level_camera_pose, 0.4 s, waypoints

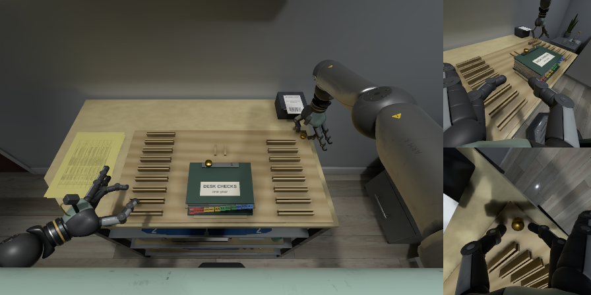R 351 688 554, 0 100 0, 71 0 -70, 38, tips 0 -28 145, 23 101 131, 0 27 147, -23 102 129. L -261 552 221, 69 30 66, 69 0 -72, 38, tips 0 29 144, 23 -101 130, 0 -27 147, -23 -102 129. Base. Head 0 55. Camera 724, 0 82 57, 100 0 0
R588672389500600500571500430038t500500500i500500500m500500500r500500500 L435638305569530566569500428038t500500500i500500500m500500500r500500500 B500500500 E500500

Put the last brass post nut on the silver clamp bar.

R587675389500600500571500430038t500499500i500502498m500501500 Li500498499
